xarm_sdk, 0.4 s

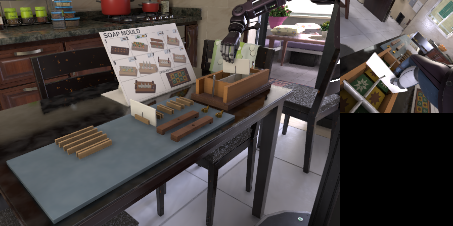R 152 -494 903, 0 7 -100, 80 60 5, 0, tips 12 32 104, 17 45 106, 3 44 105, -10 42 102, -23 41 92. Base. Camera 719 471 1166, -27 -87 -42, -96 30 -1
arm.set_servo_cartesian([152.4, -494.0, 903.5, 177.4, -3.4, 127.0])
arm.set_gripper_position(4)
arm.move_thumb(12.1, 31.6, 104.4)
arm.move_index(17.1, 45.5, 105.6)
arm.move_middle(3.2, 43.7, 105.1)
arm.move_ring(-10.3, 42.1, 101.9)
arm.move_little(-23.2, 40.8, 92.1)
base.move(0.0, 0.0, 0.0)

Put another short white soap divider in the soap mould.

arm.set_servo_cartesian([157.6, -496.2, 902.5, 177.7, -2.9, 128.5])
arm.set_gripper_position(0)
arm.move_thumb(12.3, 37.7, 102.4)
arm.move_index(16.7, 41.1, 103.6)
arm.move_middle(3.4, 41.4, 104.1)
arm.move_ring(-10.2, 41.7, 101.7)
arm.move_little(-23.3, 40.7, 92.2)
base.move(0.0, -0.1, 0.0)
